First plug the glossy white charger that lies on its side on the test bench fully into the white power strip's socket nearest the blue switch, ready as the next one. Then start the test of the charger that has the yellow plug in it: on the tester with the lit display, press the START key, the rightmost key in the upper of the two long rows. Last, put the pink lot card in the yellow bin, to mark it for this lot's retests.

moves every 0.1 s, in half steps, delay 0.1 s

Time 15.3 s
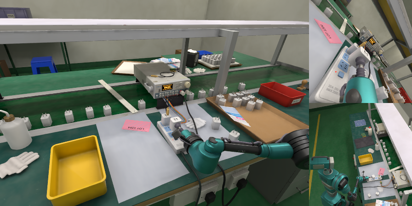C530 R527604385462500593542411517000e615589341

R499510498
R500506500
hold
hold
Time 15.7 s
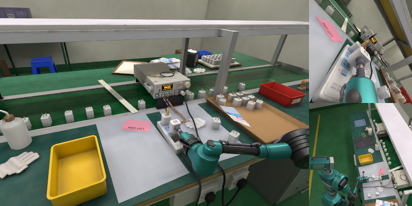C530 R526606385462500593542411518000e615589341

hold
R500502500
R499504498501500502500
R499504498
hold
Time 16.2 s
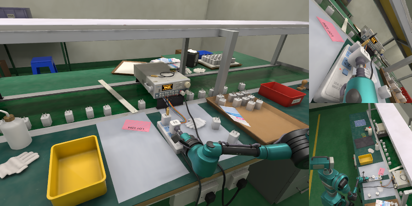C530 R526607384462500593542411517000e614589341

R501502502
hold
R499502503
R497502502
R498502504
hold
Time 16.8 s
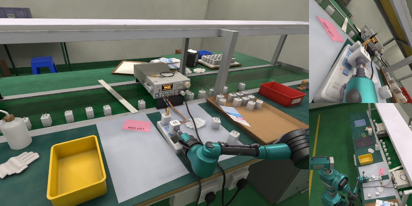C530 R526607385462500593542411517000e614589341

R501500502
R501502502
hold
hold
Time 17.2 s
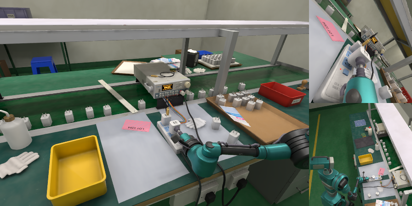C530 R526608385462500593542411517000e614589341

R498500501
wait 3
R498504501
R499506503
R498510504
R499512505
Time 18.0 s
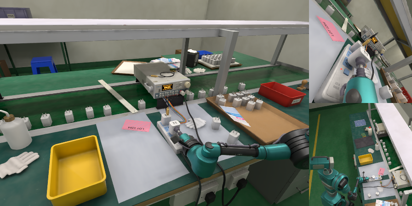C530 R526608385462500593543411517000e614589341

R499512505
R497514507
R497514507
hold
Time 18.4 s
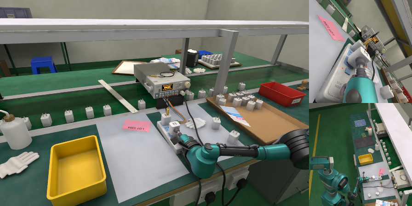C530 R526609385462500593542411517000e613589341

hold
R498504504
R498502501500500500530
R500500500
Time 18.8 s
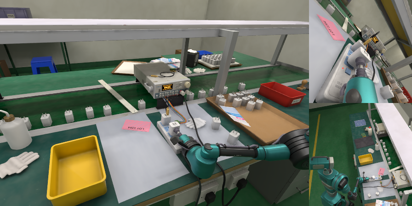C530 R526609385462500593542411517000e613589341

hold
hold
hold
R501500497
R503500493
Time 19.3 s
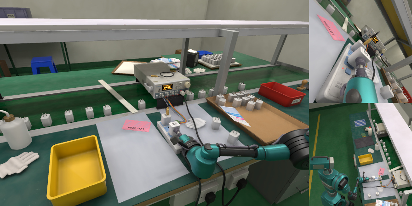C530 R526609385462500593542411517040e613589341

R506500480
R509496469498494501500
R501482471496474500500
R487466480492452502500e560484557
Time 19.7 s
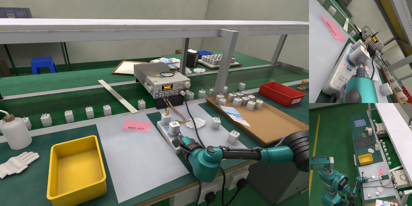C530 R527609381460500592542411518040e616589339

R480456482489434505500e565468591
R477454481486424504500
R480452482486418504500
R484456486489416505500
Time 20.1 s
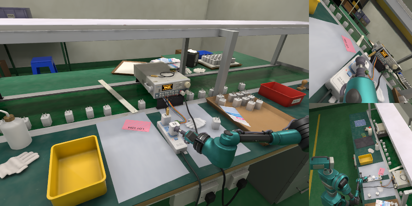C530 R523600377424505565531415542040e629583356

R491466494495418503500
R497476499502424499500
R506486506509430495500
R511496510515432491500
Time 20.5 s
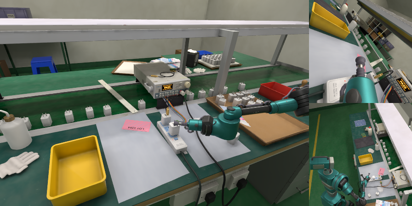C530 R521593374401506511501417556040e635566378

R516502511523434484500
R518504510527434479500
R515502509530434472500
R512504509535436465500
